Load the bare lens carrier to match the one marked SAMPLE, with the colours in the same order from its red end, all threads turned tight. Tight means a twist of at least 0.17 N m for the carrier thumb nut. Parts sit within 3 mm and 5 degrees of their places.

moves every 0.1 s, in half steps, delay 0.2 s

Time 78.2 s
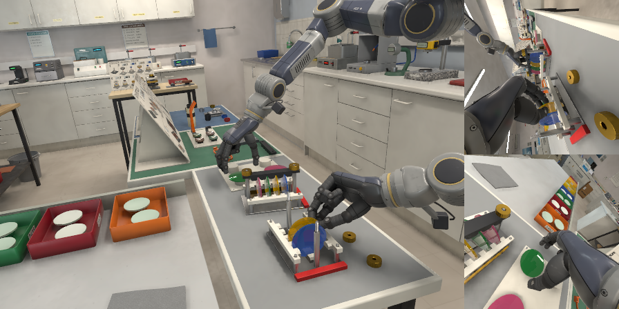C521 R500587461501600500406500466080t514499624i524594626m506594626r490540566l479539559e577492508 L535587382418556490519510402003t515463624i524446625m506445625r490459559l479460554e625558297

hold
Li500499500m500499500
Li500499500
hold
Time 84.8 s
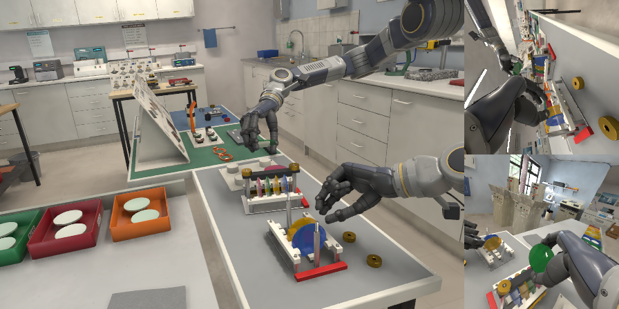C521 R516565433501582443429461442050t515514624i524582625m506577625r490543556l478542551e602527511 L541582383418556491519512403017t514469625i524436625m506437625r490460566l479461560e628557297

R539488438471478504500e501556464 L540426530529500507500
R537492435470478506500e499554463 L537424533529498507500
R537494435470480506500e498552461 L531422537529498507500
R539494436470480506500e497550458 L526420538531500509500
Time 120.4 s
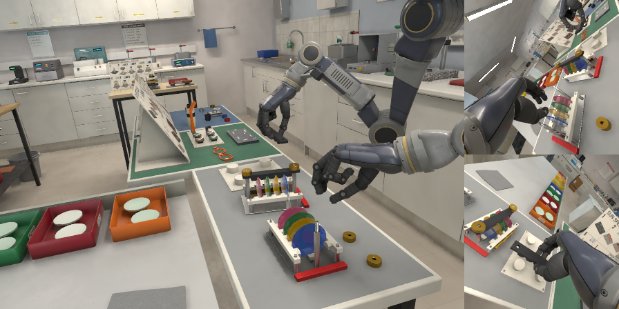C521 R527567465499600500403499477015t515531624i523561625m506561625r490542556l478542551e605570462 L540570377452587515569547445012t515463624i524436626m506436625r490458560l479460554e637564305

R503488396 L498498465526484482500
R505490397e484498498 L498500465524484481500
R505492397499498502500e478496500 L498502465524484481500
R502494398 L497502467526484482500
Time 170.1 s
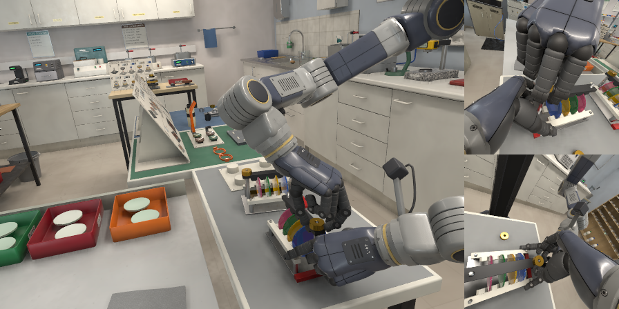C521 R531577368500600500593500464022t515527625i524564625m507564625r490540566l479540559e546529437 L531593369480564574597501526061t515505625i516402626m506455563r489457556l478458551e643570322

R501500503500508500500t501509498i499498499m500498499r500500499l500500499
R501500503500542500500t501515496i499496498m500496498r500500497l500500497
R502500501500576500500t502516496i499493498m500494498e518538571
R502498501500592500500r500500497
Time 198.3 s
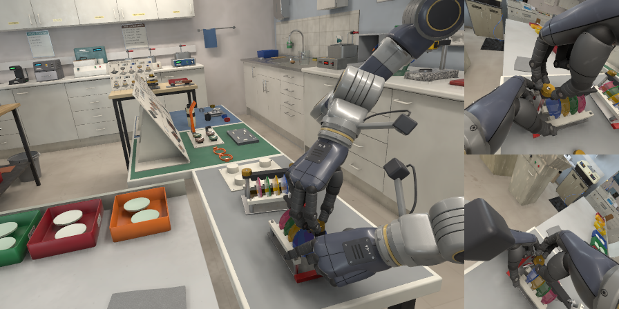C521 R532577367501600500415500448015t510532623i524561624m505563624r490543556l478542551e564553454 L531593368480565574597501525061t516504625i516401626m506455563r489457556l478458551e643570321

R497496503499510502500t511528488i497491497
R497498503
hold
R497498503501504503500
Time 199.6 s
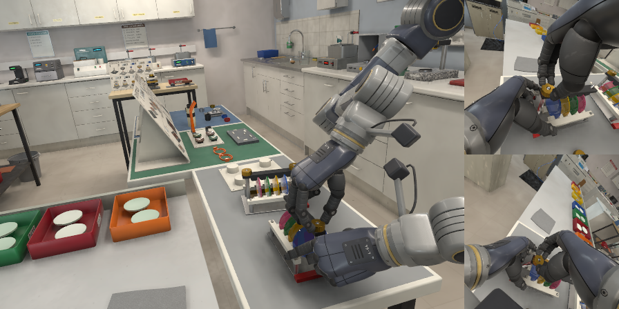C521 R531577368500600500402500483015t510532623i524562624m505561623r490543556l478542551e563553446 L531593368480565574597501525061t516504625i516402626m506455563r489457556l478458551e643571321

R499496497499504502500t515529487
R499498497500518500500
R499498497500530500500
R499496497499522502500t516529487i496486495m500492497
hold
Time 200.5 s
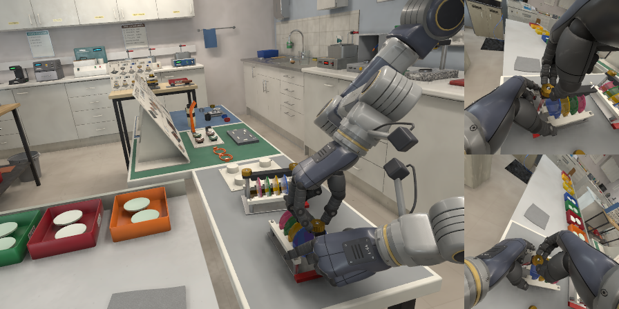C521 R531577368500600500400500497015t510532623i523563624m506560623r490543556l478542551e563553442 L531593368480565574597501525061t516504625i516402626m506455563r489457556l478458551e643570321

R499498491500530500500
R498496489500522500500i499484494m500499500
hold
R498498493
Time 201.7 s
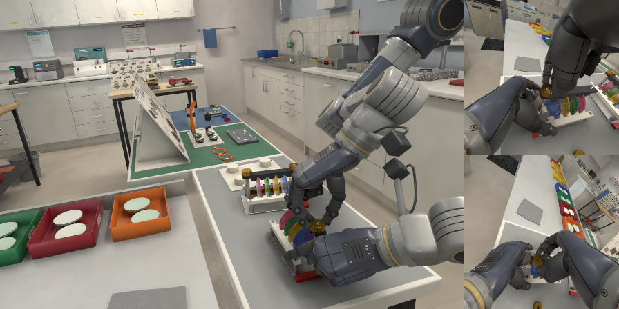C521 R531577368501600501401500513017t509530623i523564625m505559623r490543556l478542551e563553437 L531593368480565574597501525061t516504625i516402626m506455563r489457556l478458551e643570321

Rt505489501i501507501m501515502l500498505
Rr500498507l500499504
Rt501498500m501504501r500500504
R501498503t500501500m500499501r500500504l500500502
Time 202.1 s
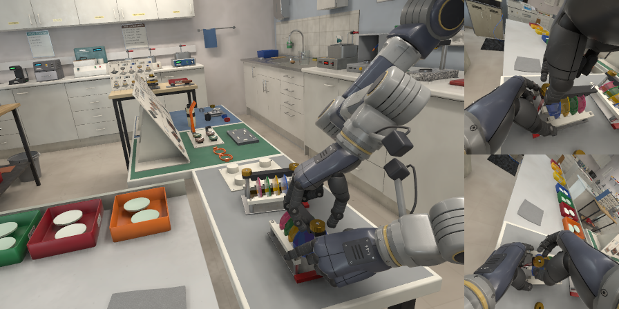C521 R531577367500600500401500513040t515519624i524574625m506574624r490541559l478540555e562553437 L531593368480565574597501525061t516504625i516402626m506455563r489457556l478458551e643571322

hold
R501496503m500499500r500500502
Rr500500502l501500502
hold
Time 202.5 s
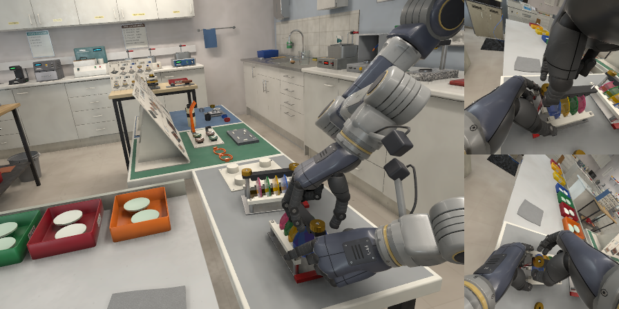C521 R531577367500600500401500513041t515519624i524574626m506574626r490541564l478540557e562552437 L531593368480565574597501525061t516504625i516402626m506455563r489457556l478458551e643571322

Rr500499501
Rl500499501
R502494501
R501472503
R506450507499498502500e481480495
R529448526500492500500e489490513
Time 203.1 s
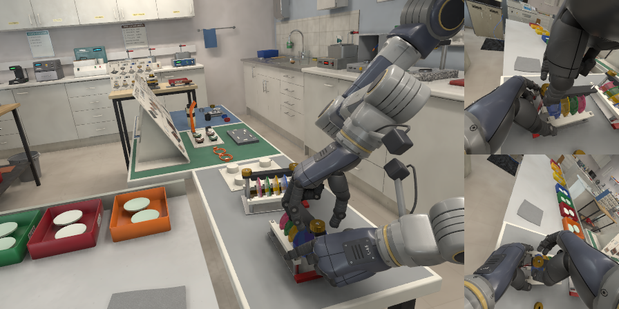C521 R531575367500600500401500513040t515519624i524574626m506574625r490540566l479539559e561552436 L531593368480565574597501525061t516504625i516402626m506455563r489457556l478458551e643571322

R554462548500486500500e506508534
R567490561500484500500
R568518564500484500500
R561544559501484498500
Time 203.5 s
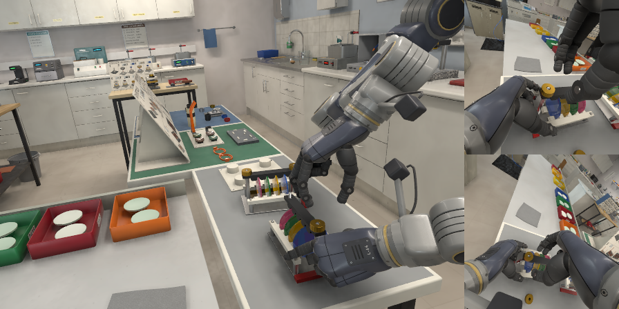C521 R539566374499600500400499505040t515519624i524574626m506574625r490540566l478539559e563553443 L531593368480565574597501525061t516504625i516402626m506455563r489457556l478458551e643570322

R552564549501484498500e570540576
R537572533500484500500e565528572
R523572519500486500500e555516559
R514564509500488500500e536504546
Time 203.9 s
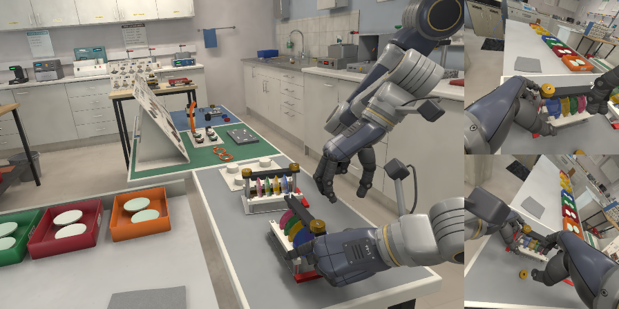C521 R550575385500600500400500495040t515519624i524574626m506574625r490540566l478539559e574560456 L531593368480565574597501525061t516504625i516402626m506455563r489457556l478458551e643571322

R509550505500492500500e518496532
R505528504501496498500e507496515
hold
hold
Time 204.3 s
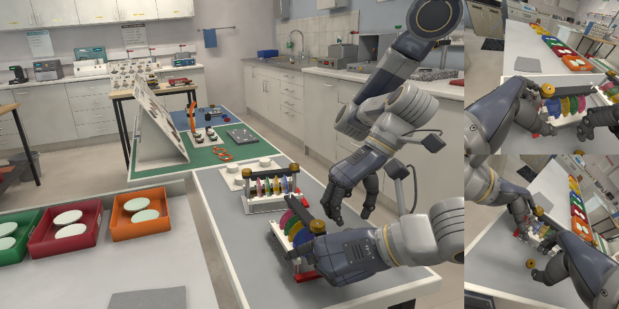C521 R553590387500600500401500485040t515519624i524574626m506574625r490540566l478539559e583562467 L531593368480565574597501525061t516504625i516402626m506455563r489457556l478458551e643570321

hold
R499516502
R495532502
R495538502
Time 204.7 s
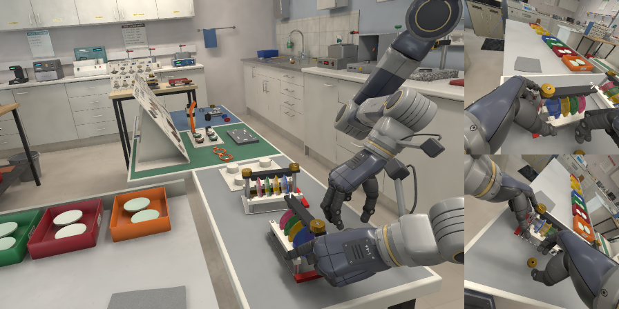C521 R553592387500600500401500485040t515519624i524574626m506574625r490540566l478539559e583562467 L531593368480565574597501525061t516504625i516402626m506455563r489457556l478458551e643570322

R499536502
R502522501499500502500
hold
hold
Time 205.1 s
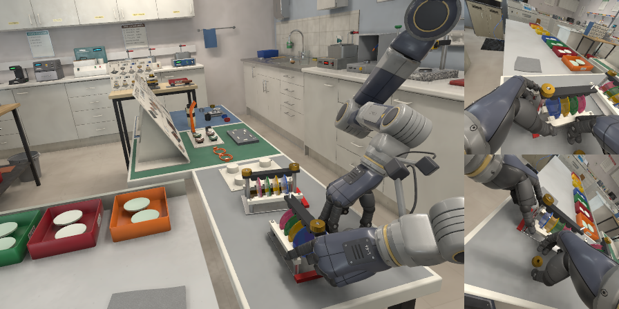C521 R552599387500600500401500485040t515519624i524574626m506573625r490540566l478539559e584562469 L531593368480565574597501525061t516504625i516402626m506455563r489457556l478458551e643570322

Rt500504500i500495500m500497500
Rt500505500i500494500m500496500
Ri500494500m500496500
Rt500504500i500494500m500496500
Rt500504500i500494500m500496500
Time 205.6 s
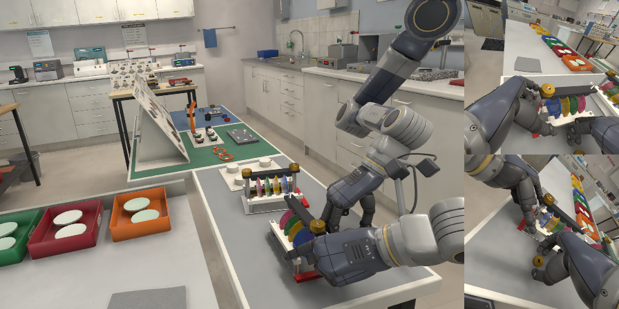C521 R552599387500600500401499485035t515521624i524571626m506571625r490540566l478539559e584562469 L531593368480565574597501525061t516504625i516402626m506455563r489457556l478458551e643570321

Rt500504500i500493499m500496500
Rt500504500i500493499m500496500
Rt500505500i500494500m500496500
Rt500505500i500496500m500496500
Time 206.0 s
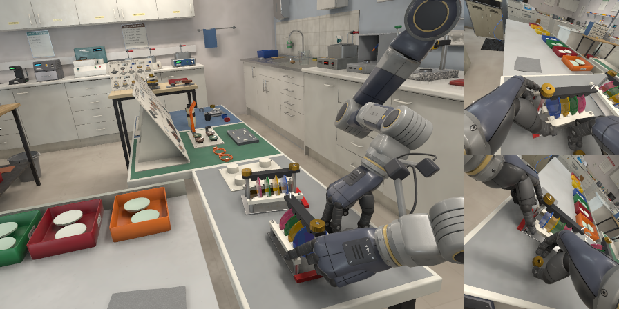C521 R552599387499600500401499485026t515525624i524565626m506566625r490540566l478539559e584562469 L531593368480565574597501525061t516504625i516402626m506455563r489457556l478458551e643570322

Rt500503500i499501500m500495500
Rt500501499m500495500
Rt500504499i499497499m500500499
Rt500510498i500494499m500498499r500500499l500500499
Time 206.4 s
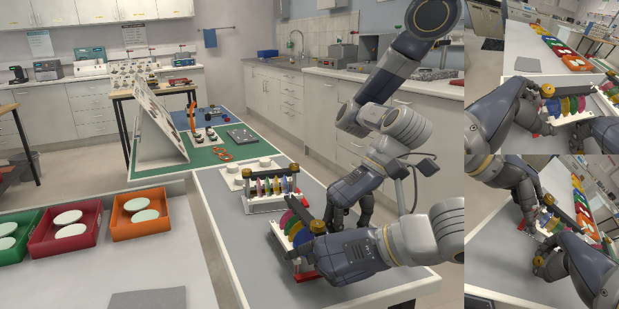C521 R552599387500600500401500485020t515526625i524561626m506561625r490540566l478539559e584562469 L531593368480565574597501525061t516504625i516402626m506455563r489457556l478458551e643570322

Rt501515497i499492498m500496498r500500497l501500497
Rt501518496i499492498m500494498
Rr500500497l501501497
Rr500500497l501501497
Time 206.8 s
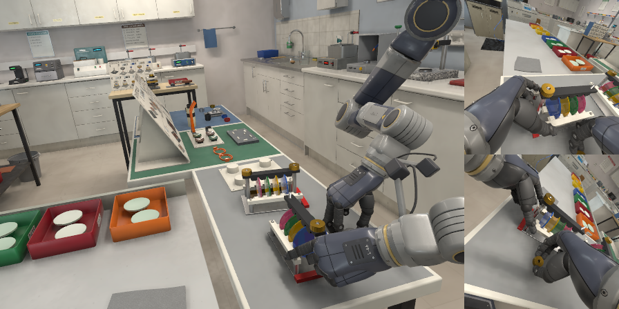C521 R552599387500600500401500485018t515528625i524560626m506561625r490540564l479539558e584562469 L531593368480565574597501525061t516504625i516402626m506455563r489457556l478458551e643570322

Ri498492497m499494497r500500497
Rr500500497l500500498
R501498503
R501480503502492501500r500501497l500500498
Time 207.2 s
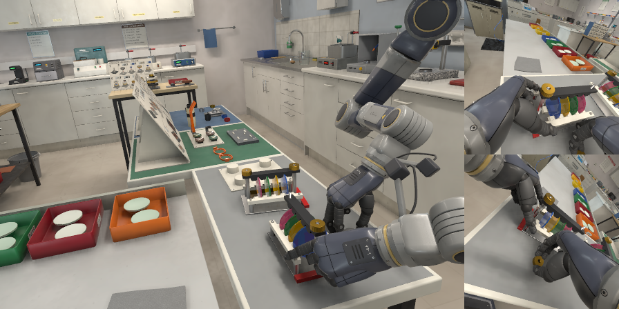C521 R552599387500600500401500485017t515528625i524560626m506560625r490540561l479540554e584562469 L531593368480565574597501525061t516504625i516402626m506455563r489457556l478458551e643570322

R499460502500482500500
R499454502500472500500
R497456503500466500500t502516495i499491497r499501499l500501499
R494460504498464499500
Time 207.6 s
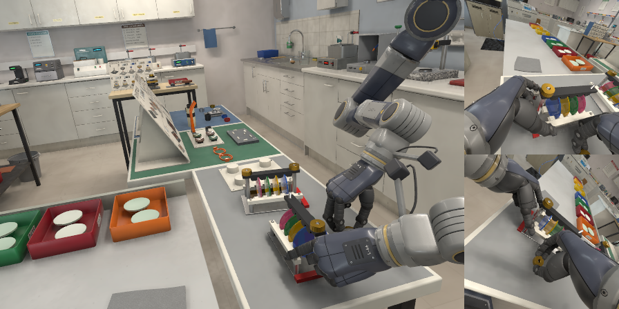C521 R552593387500600500403500475017t515529625i524560626m506560625r491541558l479540552e581559472 L531593368480565574597501525061t516504625i516402626m506455563r489457556l478458551e643570322

R494460504498462499500e471460538
R492460505500462500500t502515496i498491497r500501499l500501499e469456537
R489462507500462500500e474456535
R485464507498464499500e478454535
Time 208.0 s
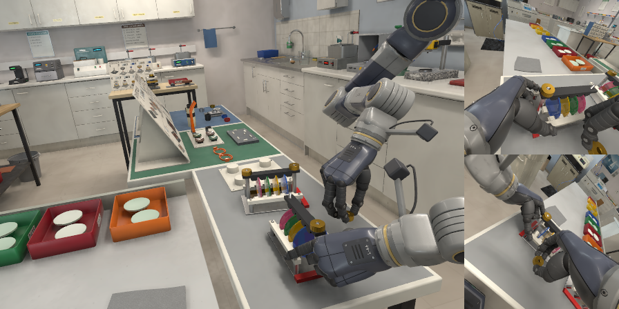C521 R551585388500600500412500452017t515529624i525560626m506561625r490541557l479541552e576553478 L531593368480565574597501525061t516504625i516402626m506455563r489457556l478458551e643570322

R482464508498464499500
R479466509498464499500
R478470509500464500500
R475472510500462500500
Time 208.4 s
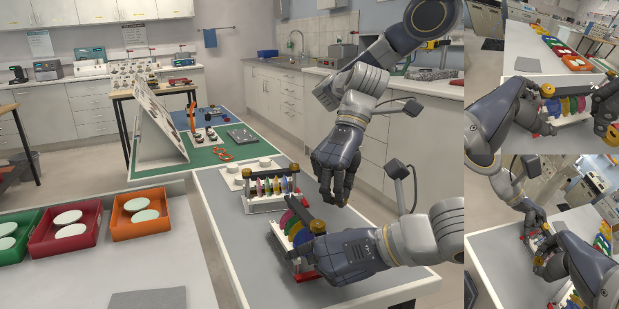C521 R547576389500600500432500427017t515529625i524560626m506560625r490542556l478542551e570540487 L531593368480565574597501525061t516504625i516402626m506455563r489457556l478458551e643570322

R475474510498462499500
R472476513498464499500
R470478512500464500500
R468482511500462500500
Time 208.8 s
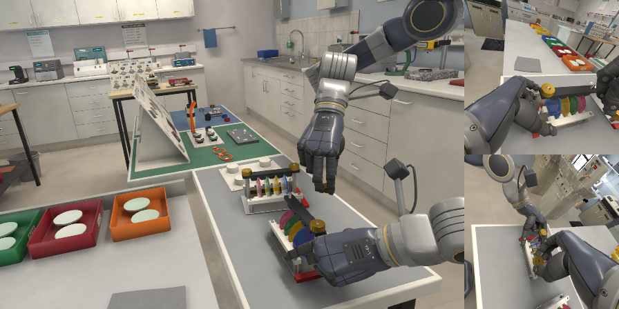C521 R542571391501600500453500412017t515529625i524560626m506560625r490542556l478542551e567532491 L531593368480565574597501525061t516505625i516402626m506455563r489457556l478458551e643570322

R468486511498462499500
R467490513498462499500
R467494513498462499500
R465502513500464500500
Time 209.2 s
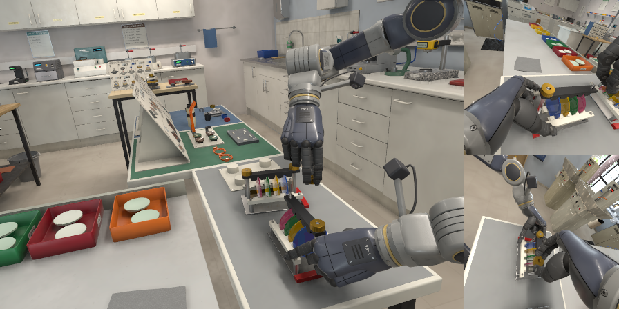C521 R533567394501600499483500401017t515529625i524560626m506560625r490542556l478542551e563525491 L531593368480565574597501525061t516505625i516402626m506455563r489457556l478458551e643570322

R467512513500464500500
R479524509500470500500
R492532505500478500500e489506483
R497522503
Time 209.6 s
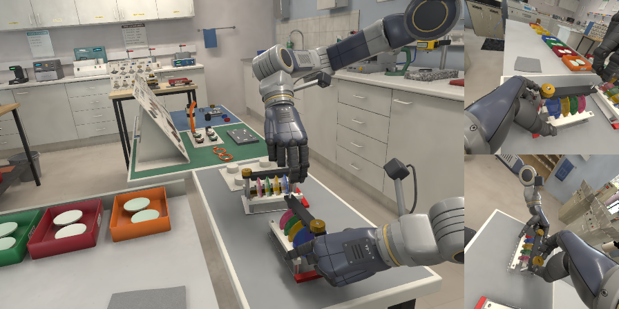C521 R526568396502600499508499400017t515529625i524560626m506560625r490542556l478542551e560525488 L531593368480565574597501525061t516505625i516402626m506455563r489457556l478458551e643570322

hold
hold
hold
R501504498502500501500i498490497m500495498r500501499
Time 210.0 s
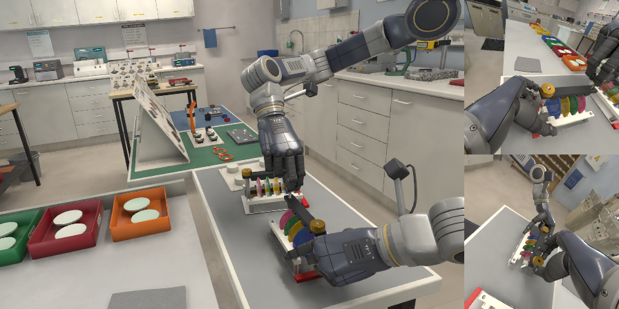C521 R524572397502600500518499402017t515529625i524560626m506560625r490542556l478542551e559526486 L531593368480565574597501525061t516505625i516402626m506455563r489457556l478458551e643570322

R499510497504498500500
R501512498
R503510499
R504512501
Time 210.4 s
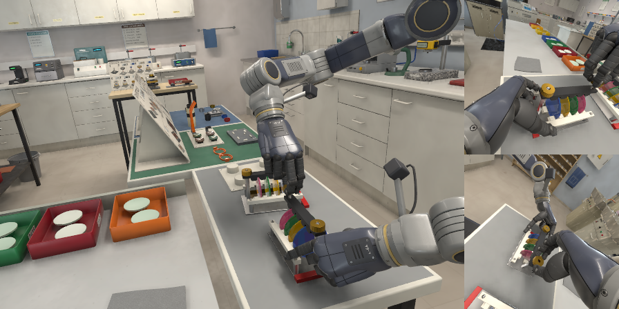C521 R524574397502600502518501402017t515529625i524560626m506561625r490543556l478542551e558526485 L531593368480565574597501525061t516505625i516402626m506455563r489457556l478458551e643570322

R504514501
R502512501
R502512501
hold
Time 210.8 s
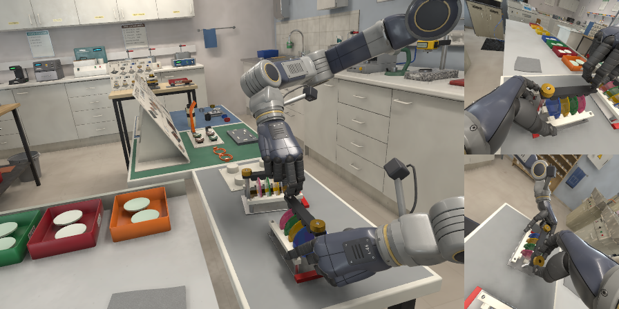C521 R524575396502600501518501402017t515528625i524559625m506560624r490543556l478542551e558527484 L531593368480565574597501525061t516505625i516402626m506455563r489457556l478458551e643570322

hold
R504504500503502508500
R506498500504502512500
R504498500
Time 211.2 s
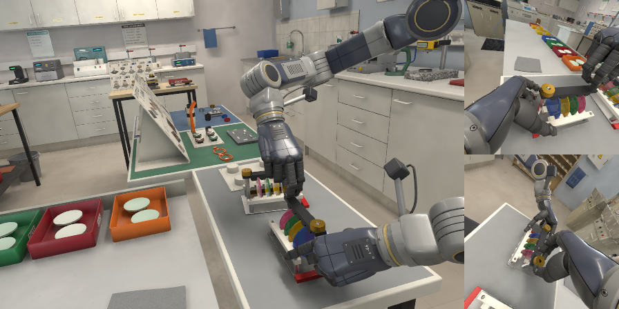C521 R524575396501600501518501402017t515528625i524559625m506560624r490543556l478542551e558527484 L531593368480565574597501525061t516505625i516402626m506455563r489457556l478458551e643570322

R503500499501500503500
R502500501
hold
hold
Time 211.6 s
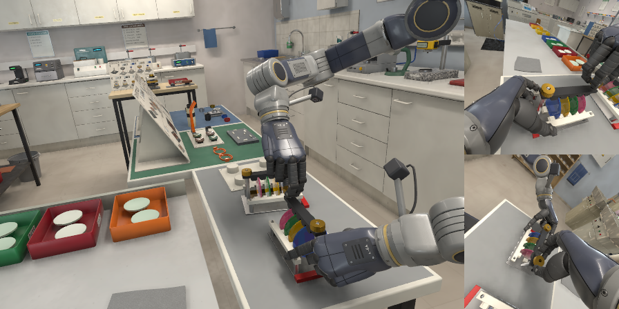C521 R524575396496600503518504402017t515528625i524559626m506560625r490543556l478542551e559526485 L531593368480565574597501525061t516505625i516402626m506455563r489457556l478458551e643570322

R501498503496500500500
R500498504493500502500t503516496i498490496m501495499
R500502504495500502500
R501506503
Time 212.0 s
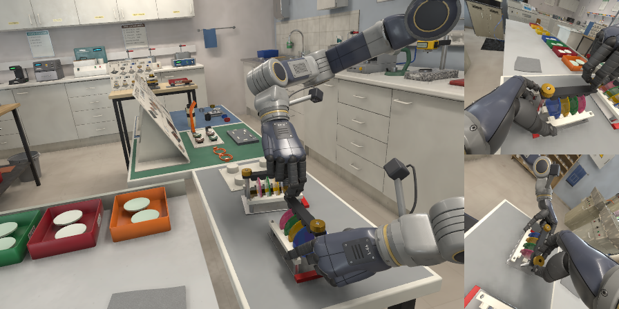C521 R524575396496600501518501402017t515529625i524560626m506561625r490543556l478542551e560527486 L531593368480565574597501525061t516505625i516402626m506455563r489457556l478458551e643570322

R502510501
R501514503
hold
hold
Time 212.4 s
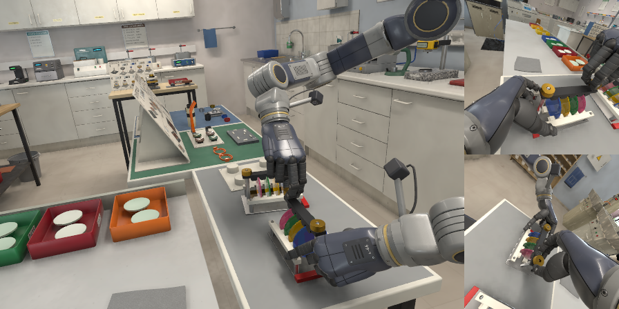C521 R524577396495600500518500402017t516529625i524560626m507561626r490543556l478542551e561529486 L531593368480565574597501525061t516505625i516402626m506455563r489457556l478458551e643570322

R499500502500514496500
R497498501499530491500e505496508
R499498502500554494500
R499498502501576498500e529514524
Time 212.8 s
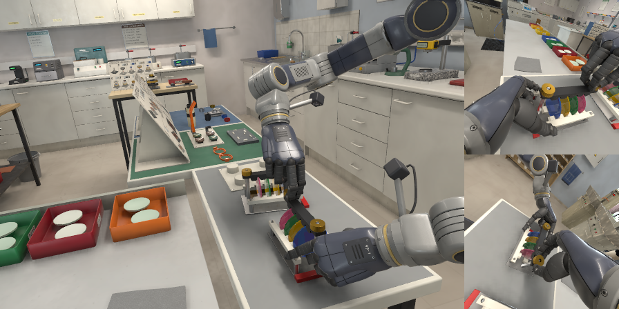C521 R524577396499600500507500400017t516529625i525560626m507561626r490543556l478542551e562529487 L531593368480565574597501525061t516505625i516402626m506455563r489457556l478458551e643570322

R501498503500584500500
R501500503500584500500 Lt504465500i500537500
R501500503500584500500
R502500501500588500500
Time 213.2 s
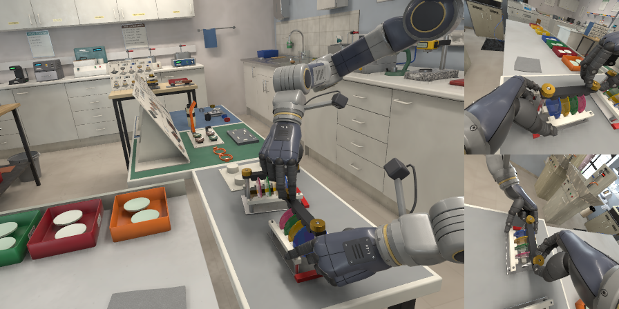C521 R524577396500600500448500414017t516529625i525560626m507561626r490543556l478542551e567532491 L531593369480565574597501525061t516505624i516402626m506455563r489457556l478458551e643571322

R502500501500594500500
R501498503500598500500
R499498502500600500500
R499500502500600500500e468530404
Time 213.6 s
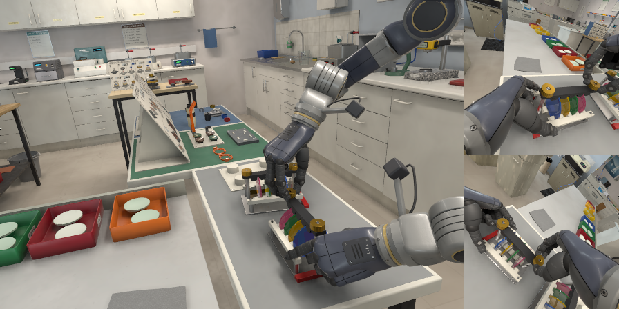C521 R524576397500600500405500468017t516529625i525560626m507561626r490543556l478542551e567544480 L531593369480565574597501525061t516505624i516402626m506455563r489457556l478458551e643571322

R501498503502592501500
R502498501502566501500
R502500501502544501500
R504498501501534498500
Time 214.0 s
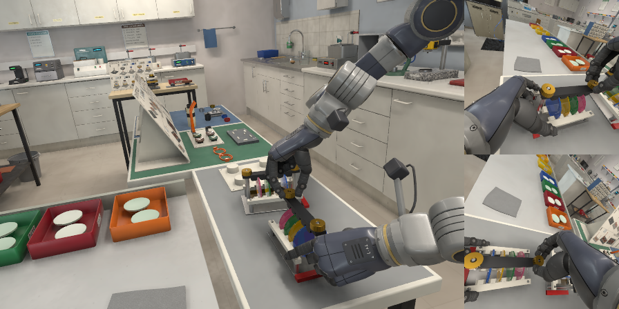C521 R524576397500600499404500529017t516529625i525560626m507561626r490543556l478542551e563548465 L531593369480565574597501525061t517505624i516403626m506455563r489457556l478458551e643571322

R503498499501532498500e471474476 Lt503465501
R503500499500532500500e434420494
R504500501500540500500e419388493
R503500503501558498500t504514496i497489496m499493497e423376471
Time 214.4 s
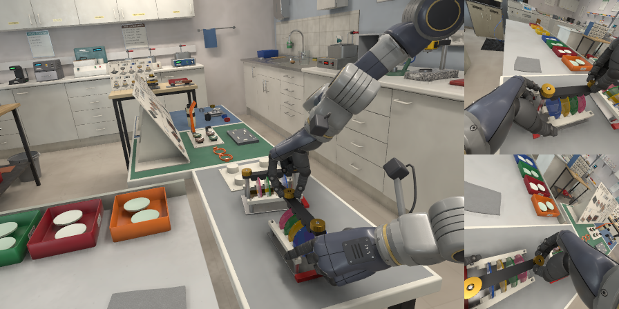C521 R524577397500600500416500554017t515529625i525560626m507562626r490543556l478542551e559547457 L531593369480565574597501525061t516505624i515403626m506455563r489457556l478458551e643571322

R503498503501570498500e441388452
R502496501500554500500e469432463
hold
Lt502464501i501535501
